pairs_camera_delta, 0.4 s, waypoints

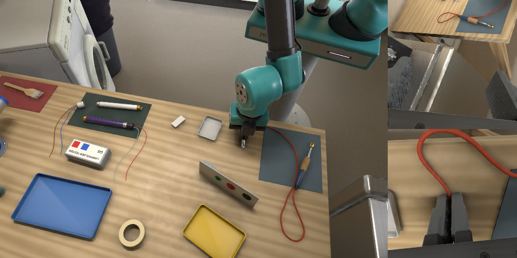R 142 8 724, 1 54 84, 100 7 -6, 4. L 561 -77 543, -79 59 16, -6 -33 94, 94. Camera 628, -1 -54 -84

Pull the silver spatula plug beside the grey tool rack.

R: position x=-1 y=+6 z=-28 rotation rx=+0.1 ry=+3.7 rz=+5.8 grip=-4 | L: position x=+0 y=+0 z=+0
